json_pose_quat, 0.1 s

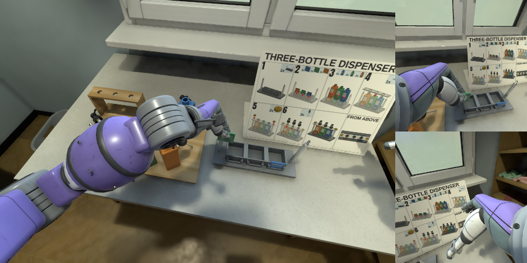R 411 -437 243, 44 45 -78, 71 -70 0, 96, tips 15 -12 123, 21 106 124, 4 106 125, -13 107 122. L 426 -56 189, -2 -55 -83, -100 3 0, 0, tips 15 -38 124, 17 -52 126, 6 -45 63, -10 -43 56. Base. Head 3 54. Camera 147 4 573, 58 3 -81, 5 -100 0
{"right": {"position": [0.411, -0.437, 0.243], "rotation": [0.130, -0.870, -0.362, -0.307], "gripper": 0.096, "thumb": [0.015, -0.012, 0.123], "index": [0.021, 0.106, 0.124], "middle": [0.004, 0.106, 0.125], "ring": [-0.013, 0.107, 0.122]}, "left": {"position": [0.426, -0.056, 0.189], "rotation": [0.209, 0.668, -0.685, 0.201], "gripper": 0.000, "thumb": [0.015, -0.038, 0.124], "index": [0.017, -0.052, 0.126], "middle": [0.006, -0.045, 0.063], "ring": [-0.010, -0.043, 0.056]}, "base": [0.000, 0.000, 0.000], "head": [0.051, 0.948]}

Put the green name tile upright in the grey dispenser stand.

{"right": {"position": [0.411, -0.436, 0.243], "rotation": [0.130, -0.870, -0.363, -0.308]}, "left": {"position": [0.425, -0.100, 0.152], "rotation": [0.208, 0.668, -0.685, 0.203], "thumb": [0.017, -0.051, 0.119], "index": [0.019, -0.039, 0.120]}, "head": [0.049, 0.946]}
